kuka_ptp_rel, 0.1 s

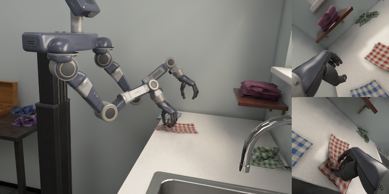R joints -49 45 -5 60 -28 -85 55, 499 170 931, 0 -2 -100, 100 -8 0, 16, tips 15 27 124, 21 69 125, 4 48 126, -12 59 122, -27 66 109. L joints 24 44 1 87 19 -93 -22, 582 356 1053, 9 -1 -100, -99 8 -9, 39, tips 15 -20 124, 21 -74 125, 4 -74 125, -13 -75 122, -28 -77 109. Torso joints 646. Base. Camera 690 -1188 1442, -23 94 -25, 97 25 5

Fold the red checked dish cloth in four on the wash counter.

R: PTP_REL {A1 0.00, A2 0.03, A3 0.01, A4 -0.05, A5 0.00, A6 0.02, A7 0.00}
R: GRIP(0.0)
R: SET_thumb({thumb_x 2.1, thumb_y 14.2, thumb_z -7.7})
R: SET_index({index_x -0.5, index_y -8.4, index_z -2.7})
R: SET_middle({middle_x 0.5, middle_y -4.6, middle_z -2.2})
R: SET_little({little_x -0.1, little_y -2.3, little_z 0.0})
L: PTP_REL {A1 0.00, A2 0.02, A3 0.00, A4 -0.05, A5 0.00, A6 0.02, A7 -0.01}
